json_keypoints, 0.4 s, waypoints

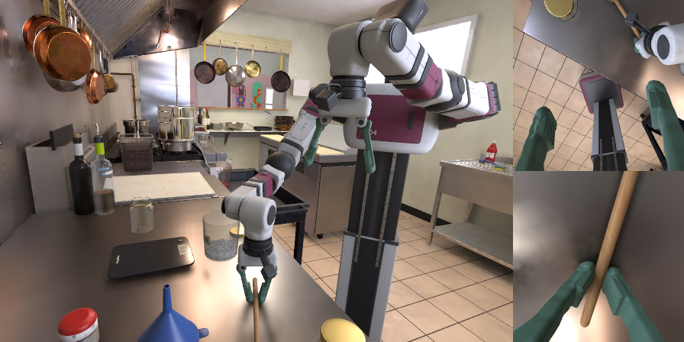R 520 -247 14, 0 0 -100, 42 -91 0, 11. L 506 -95 351, 0 0 -100, 0 -100 0, 100. Camera 1046 -38 456, -90 -38 -24, -40 92 4
{"right": {"points": [520.5, -247.1, 133.9, 513.8, -232.6, 13.9, 526.7, -260.7, 13.8]}, "left": {"points": [505.8, -95.0, 470.7, 506.0, -154.9, 350.6, 505.9, -34.9, 350.7]}}

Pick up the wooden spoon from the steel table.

{"right": {"points": [519.5, -242.4, 143.7, 512.8, -231.9, 23.9, 521.4, -250.5, 23.5]}, "left": {"points": [508.1, -92.3, 470.0, 508.1, -152.4, 350.0, 508.1, -32.4, 349.9]}}
